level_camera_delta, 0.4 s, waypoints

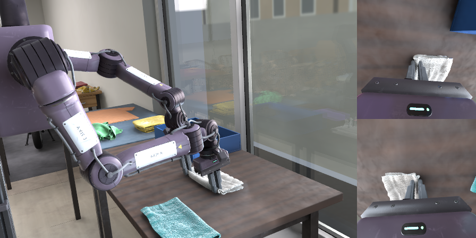R 84 524 1096, 13 99 7, -87 15 -47, 9. L -10 525 1266, 13 99 7, 87 -14 46, 8. Base. Camera 544, -2 25 97, 100 8 0

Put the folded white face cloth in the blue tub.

R502497502500501499498 L503497503501500499496 B500500500
